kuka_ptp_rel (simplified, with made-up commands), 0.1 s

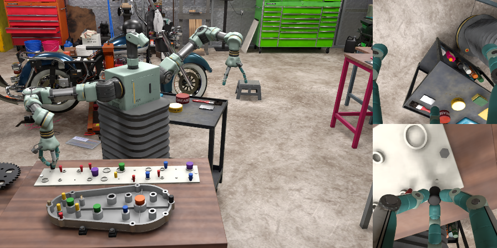R joints 93 133 -97 122 -128 105 -34, 81 -586 1037, 0 -1 -100, -99 17 0, 16, tips 0 -17 146, 14 8 146, -12 7 146. L joints -17 130 22 93 -86 107 -108, 414 435 1300, 0 0 -100, 0 -100 0, 142, tips 0 82 147, 71 -41 147, -71 -41 147. Torso joints 480. Base. Camera 1482 -1204 1909, -60 68 -42, 75 66 1

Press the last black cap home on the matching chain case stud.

R: PTP_REL {A1 -0.93, A2 -2.45, A3 2.78, A4 -2.25, A5 0.49, A6 2.14, A7 -0.88}
R: GRIP(0.6)
L: PTP_REL {A1 -0.02, A2 0.10, A3 0.03, A4 -0.13, A5 0.05, A6 0.09, A7 -0.10}
